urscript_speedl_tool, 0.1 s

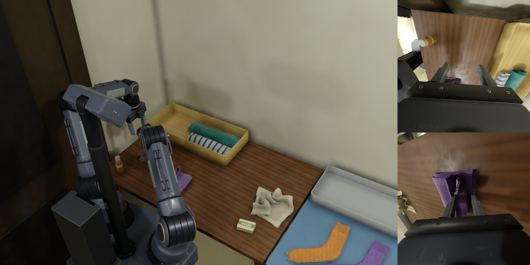R -210 1334 1371, 37 89 -27, -73 46 51, 36. L -349 1189 1537, 4 100 -3, 57 0 82, 70. Base. Camera 1376, -3 63 78, 100 5 0

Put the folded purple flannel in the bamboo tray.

speedl(in_tool([0.005, 0.048, -0.029, -0.38, 0.03, -0.02]), a=5) # right
rq_move(171) # right
speedl(in_tool([0.000, 0.000, 0.000, 0.00, 0.00, 0.00]), a=5) # left
rq_move(94) # left
set_base([0.000, 0.000, 0.00])
